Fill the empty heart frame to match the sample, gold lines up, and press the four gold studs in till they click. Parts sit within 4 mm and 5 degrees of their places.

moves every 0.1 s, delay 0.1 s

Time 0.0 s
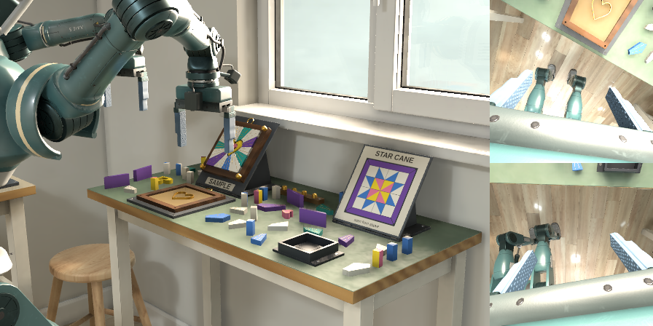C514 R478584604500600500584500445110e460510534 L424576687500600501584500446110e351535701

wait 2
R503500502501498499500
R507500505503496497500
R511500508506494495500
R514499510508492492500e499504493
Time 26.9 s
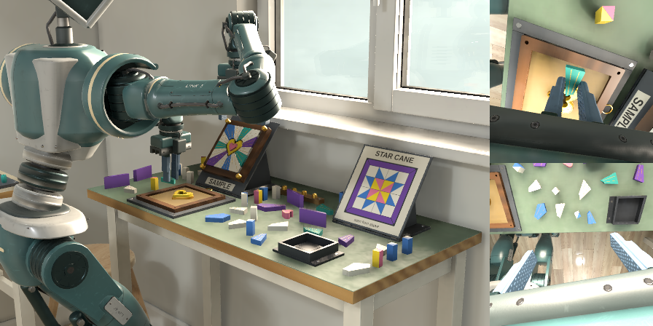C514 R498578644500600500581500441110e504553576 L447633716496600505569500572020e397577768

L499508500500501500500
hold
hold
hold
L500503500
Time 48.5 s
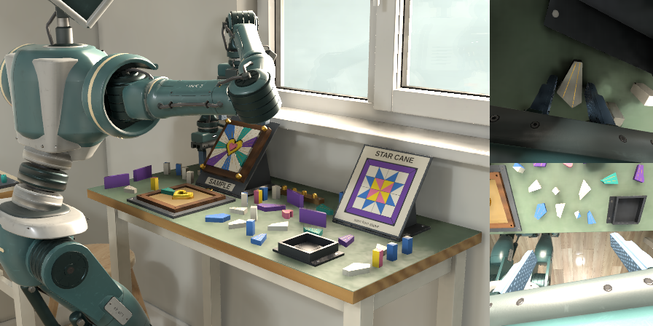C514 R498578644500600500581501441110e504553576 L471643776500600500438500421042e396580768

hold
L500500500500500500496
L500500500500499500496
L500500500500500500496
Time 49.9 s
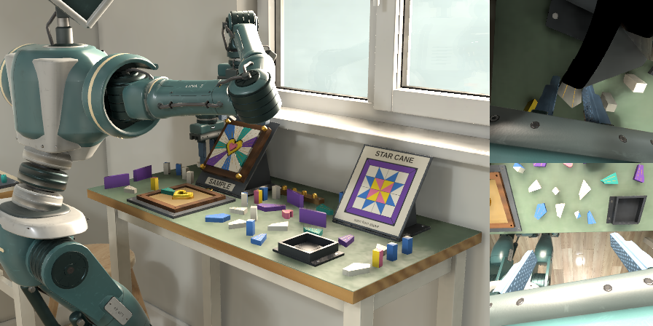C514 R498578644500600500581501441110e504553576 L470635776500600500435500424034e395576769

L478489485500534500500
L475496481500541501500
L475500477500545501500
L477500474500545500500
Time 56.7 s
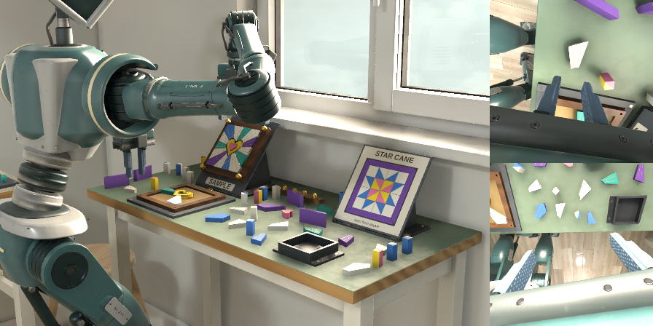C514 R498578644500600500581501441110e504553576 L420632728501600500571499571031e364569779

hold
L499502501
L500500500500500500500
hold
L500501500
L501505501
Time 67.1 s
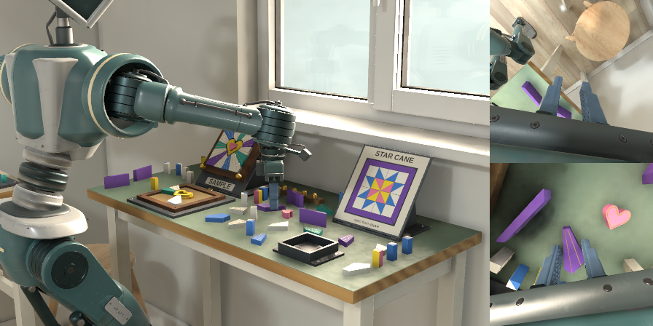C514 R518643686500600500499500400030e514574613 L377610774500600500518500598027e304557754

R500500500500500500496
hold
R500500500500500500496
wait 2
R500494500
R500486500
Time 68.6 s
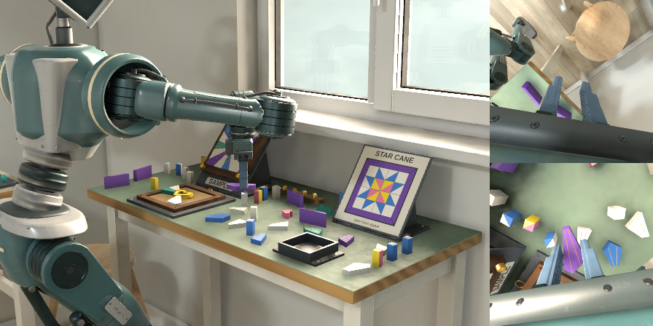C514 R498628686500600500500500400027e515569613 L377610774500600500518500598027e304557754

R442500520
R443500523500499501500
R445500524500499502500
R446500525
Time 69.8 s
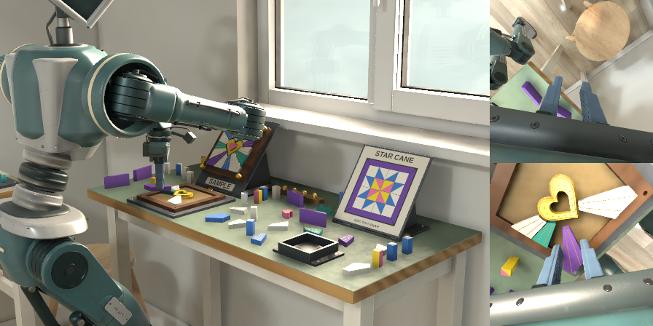C514 R441635708495600500503500400027e500580659 L377610774500600500518500598027e304557754

hold
hold
R501502499
R502504499500501501500
R501505499
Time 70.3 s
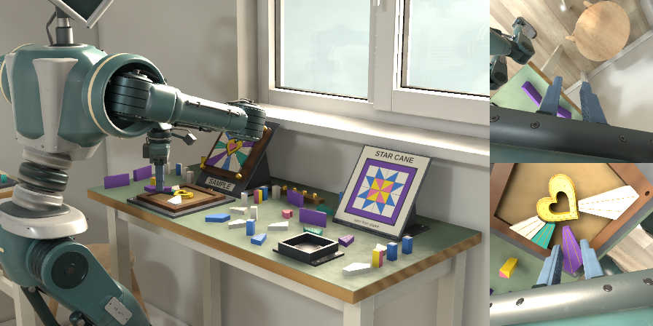C514 R441636707496600500503500400027e500581659 L377610774500600500518500598027e304557754

R500505500500500500500
R500505500
R500504501
R501503500
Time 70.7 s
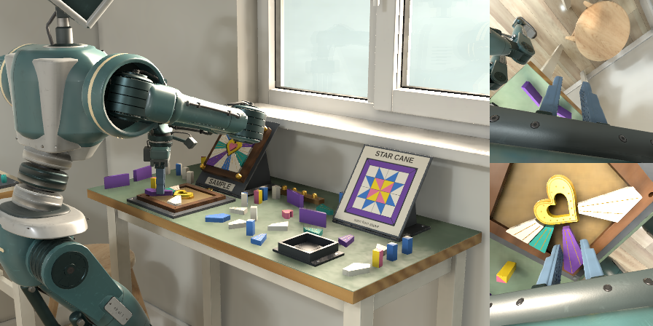C514 R441638707495600500503500400027e500582658 L377610774500600500518500598027e304557754

hold
R502500500
R502500500
R502501500
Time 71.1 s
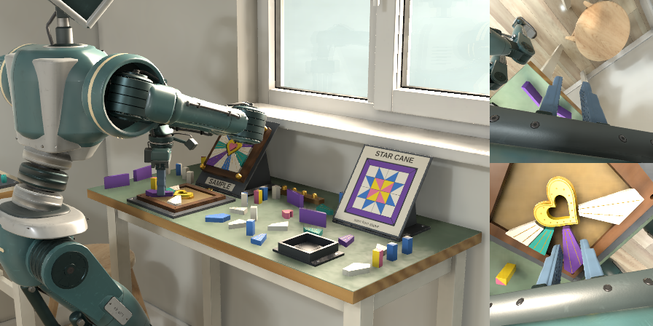C514 R442639707495600500503500400027e500582658 L377610774500600500518500598027e304557754

R501502500500500499500
R501502500500500498500
R500502500500500498500
R500502500500500497500
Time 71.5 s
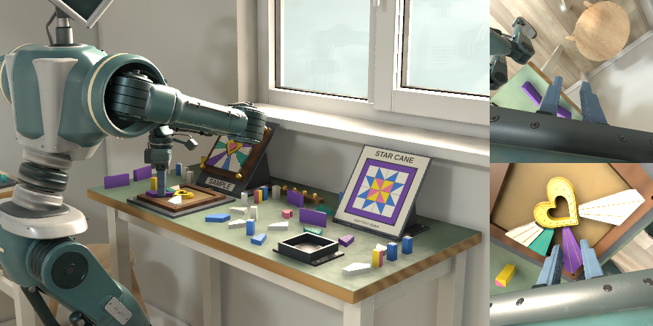C514 R442639707496600500503500400027e500582658 L377610774500600500518500598027e304557754

R499503500500500496500
hold
hold
hold
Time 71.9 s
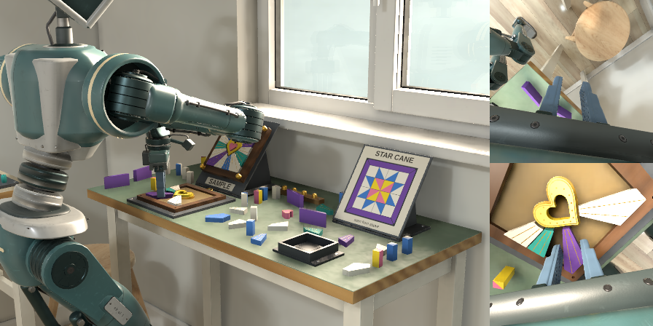C514 R442640707500600500503500400027e499582660 L377610774500600500518500598027e304557754

hold
hold
hold
R499500499
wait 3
R500500500500500500510
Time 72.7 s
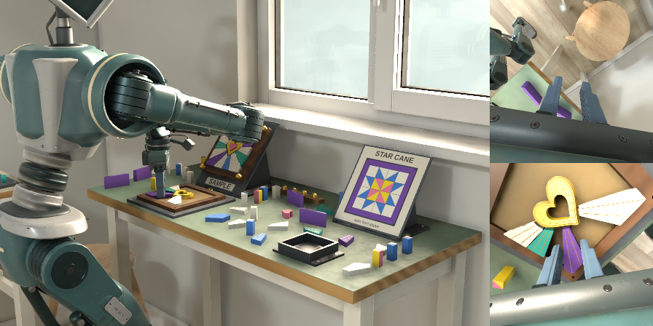C514 R442640707500600500503500400027e499582660 L377610774500600500518500598027e304557754

R500500500500500500505
hold
hold
hold
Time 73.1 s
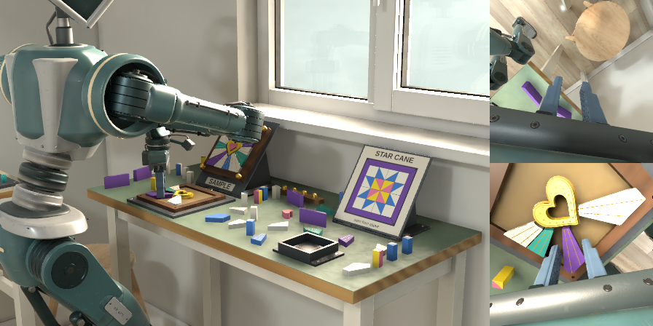C514 R442640707500600500503500400032e499582660 L377610774500600500518500598027e304557754

hold
R502494499
R506487496500501500500
R516481489500504500500
R528480480500506500500
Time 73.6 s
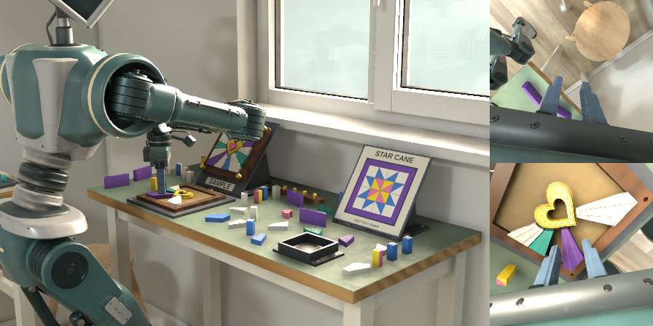C514 R443636706500600500502500400032e500581659 L377610774500600500518500598027e304557754

R540486472500508500500
R549494466499510500500
R553499464499510500500
R553500464500510500500
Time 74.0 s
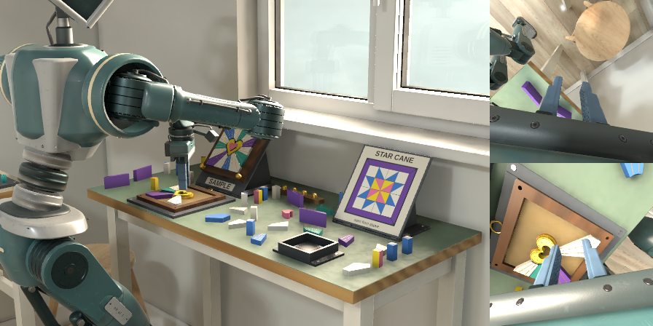C514 R462631693500600500489500401032e510576641 L377610774500600500518500598027e304557754

R551500464500510500500
R551500463499511500500
R552501463499511500500
R553501463499510500500
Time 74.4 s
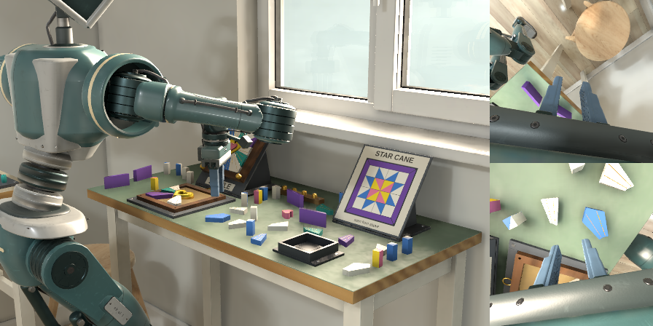C514 R484631677500600500473500404032e515572612 L377610774500600500518500598027e304557754

R553500464500510500500
R552500464500511500500
R552500464500511500500
R552501464499510500500
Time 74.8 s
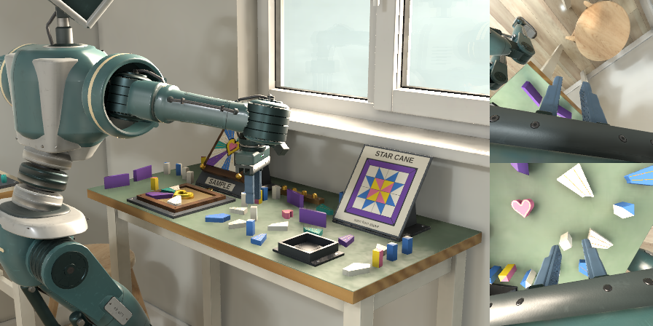C514 R507631661499600500458500409032e510568588 L377610774500600500518500598027e304557754

R552500464499510499500
R551500465499510499500
R545503468500509500500
R535505475500507500500
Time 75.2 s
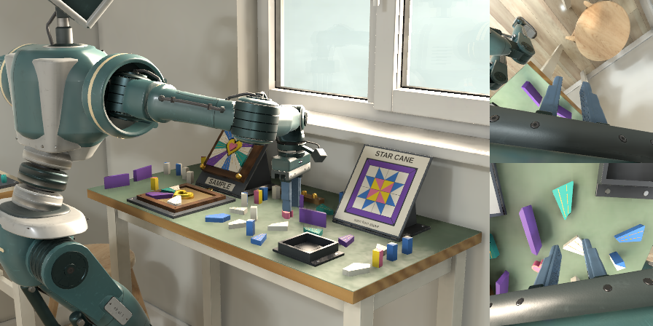C514 R529631645500600500445500416032e505564577 L377610774500600500518500598027e304557754

R522507485500505499500
R511509493
R504506497
hold
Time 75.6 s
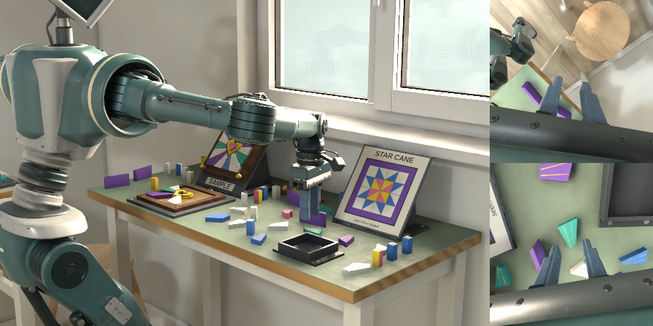C514 R537635639500600500440500420032e503564574 L377610774500600500518500598027e304557754

hold
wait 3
R500500501
Re502497502
R500500501
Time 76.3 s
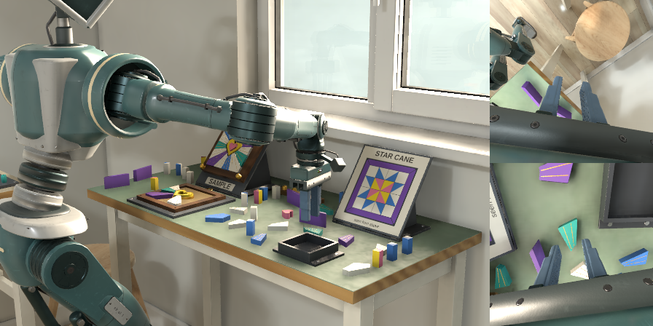C514 R537635639500600500440500420032e503564574 L377610774500600500518500598027e304557754

hold
hold
R501505500500501500500
R501511499
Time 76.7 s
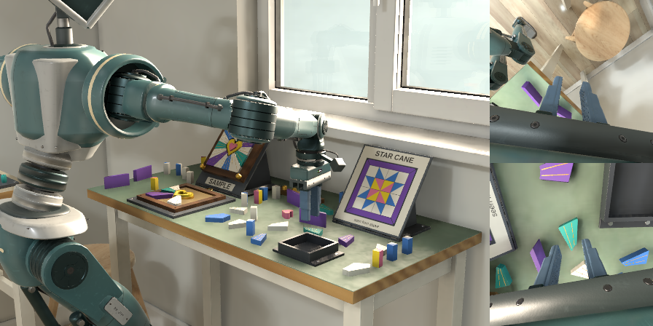C514 R537635639500600500440500420032e503563575 L377609774500600500518500598027e304557754

R501515499
R500517500
R500514500
R500509500
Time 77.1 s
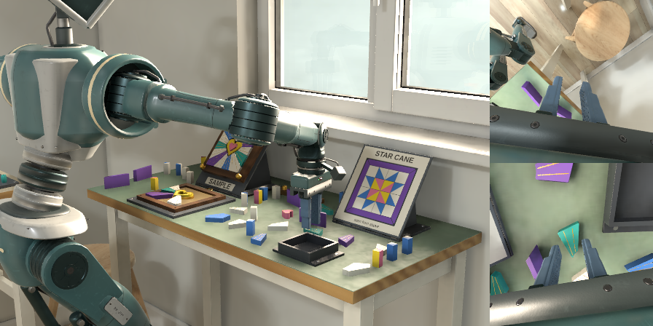C514 R538641639500600500440500420032e504565576 L377609774500600500518500598027e304557754

R500505500
hold
R500500500
R500500500500500501496
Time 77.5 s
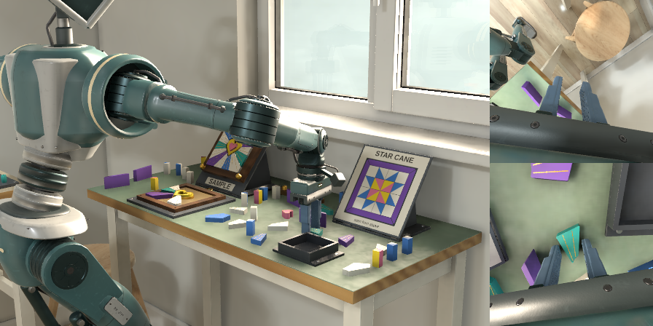C514 R538643639500600500440500420032e504565576 L377610774500600500518500598027e304557754

hold
R500500500500500500496
hold
R500499500500500500496
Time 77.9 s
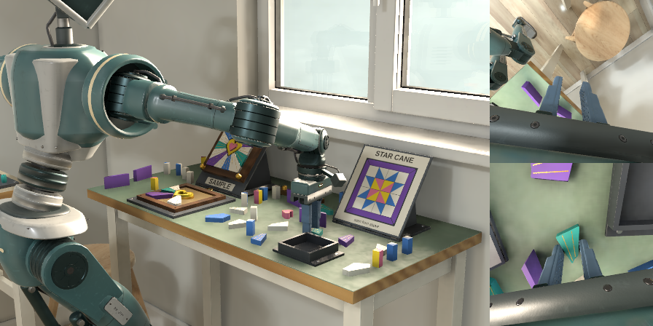C514 R538643639500600500440500420025e504566576 L377610774500600500518500598027e304557754

R500500500
R500500500500500500496
hold
hold
R500493500
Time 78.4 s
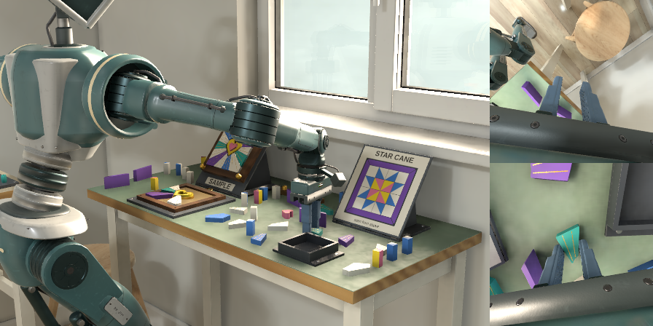C514 R538643639500600500440500420024e504565576 L377610774500600500518500598027e304557754

R500484500
R498476503500499500500
R495473508500497500500
R487476519500493499500
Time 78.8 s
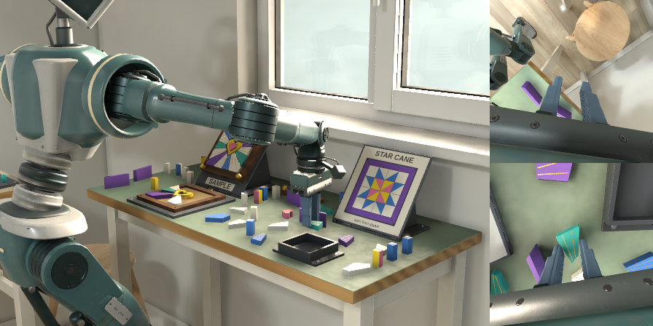C514 R537637639500600500440500420024e504564575 L377609774500600500518500598027e304557754

R477482531499488499500
R467490541499484499500
R461497546500481500500
R457500547500480500500e515505535
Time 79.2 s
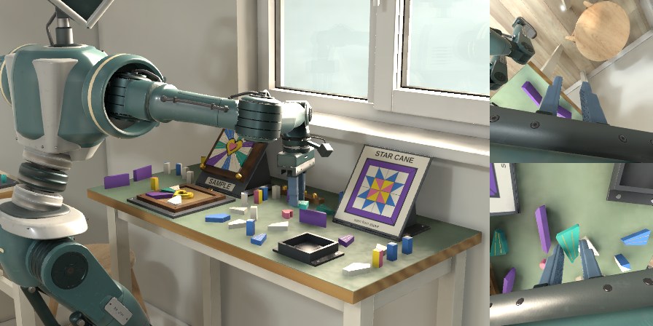C514 R530629649501600499451500413024e507565581 L377609774500600500518500598027e304557754

R455501546500480499500e515503542 Le500501501
R454500545500479499500e513506545 L500501500
R453500544500480499500e510509549
R452499544500480500500e507507553
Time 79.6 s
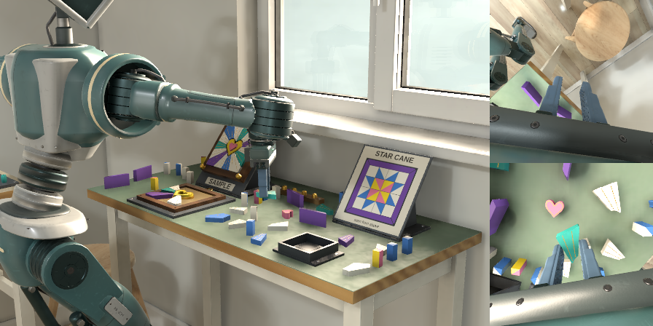C514 R509629672503600499483500401024e513567598 L377610774500600500518500598027e304558754

R452500543500480500500
R452500543501479499500
R452500543501480499500
R453500543501480499500
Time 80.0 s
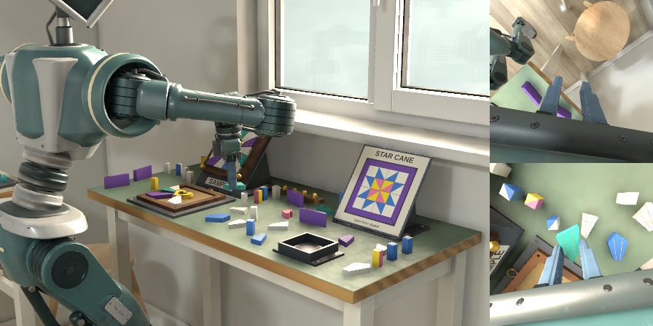C514 R488629691504600500514499401024e515570623 L377610774500600500518500598027e304557754

R454501542501480499500
R463507534501484500500
R472514526500488500500
R484517515500493500500
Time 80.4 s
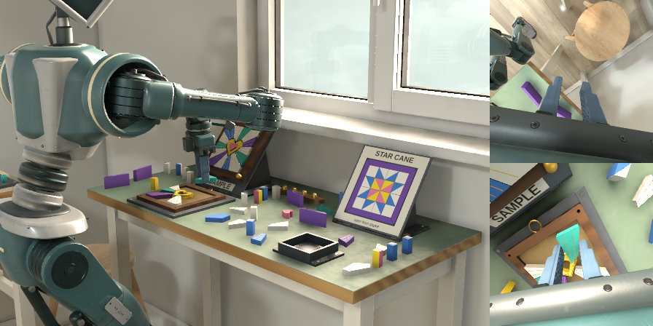C514 R471630707505600502539500408024e509573646 L377610774500600500518500598027e304557754

R493515507501497500500
R498509502
hold
hold
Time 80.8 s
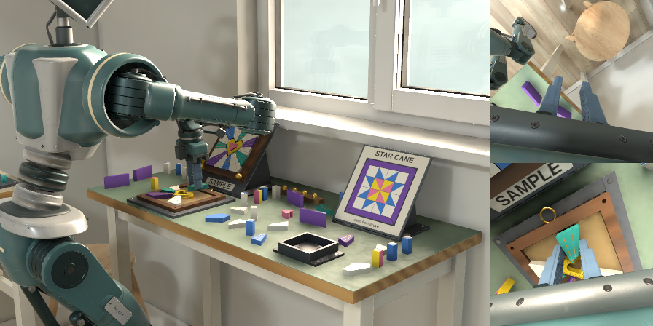C514 R465637713505600502547500412024e506576651 L377610774500600500518500598027e304557754

R500502500
R500504500
R500505500499500500500
R500505500
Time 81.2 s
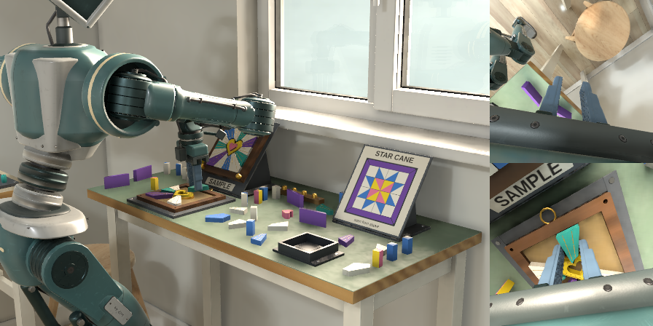C514 R465637713505600503547500412024e506576651 L377610774500600500518500598027e304557754

hold
R499501500
R498500499
R498501499
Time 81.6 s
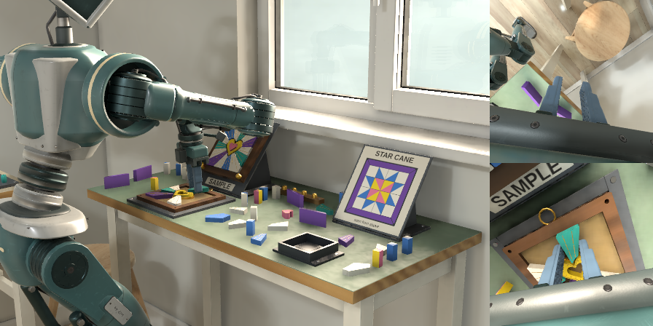C514 R465639713505600502547499412024e506577652 L377610774500600500518500598027e304557754

R499501499
R499502499499500501500
R500503500499500503500
R500503500498500504500
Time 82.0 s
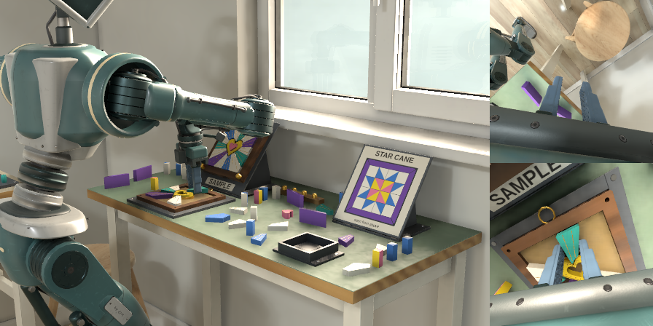C514 R464639713504600501547499412024e505577652 L377610774500600500518500598027e304557754

R501502500498500504500
R501502500498500503506
hold
hold
